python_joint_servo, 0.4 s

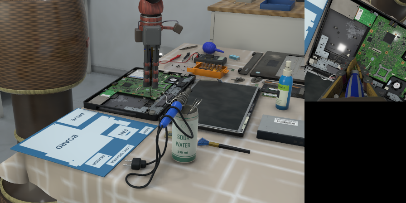R joints 40 30 40 88 0 22 135, 437 -344 62, -1 0 -100, -8 100 0, 11. Torso joints 265. Base. Camera 416 -1443 457, 2 92 -39, 100 -2 1
arm.servo_j([0.702, 0.516, 0.702, 1.533, 0.000, 0.392, 2.359])
arm.gripper.move(0.011)
torso.move(0.265)
base.move(0.000, 0.000, 0.000)

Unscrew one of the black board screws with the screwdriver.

arm.servo_j([0.705, 0.519, 0.701, 1.527, 0.003, 0.391, 1.438])
arm.gripper.move(0.001)
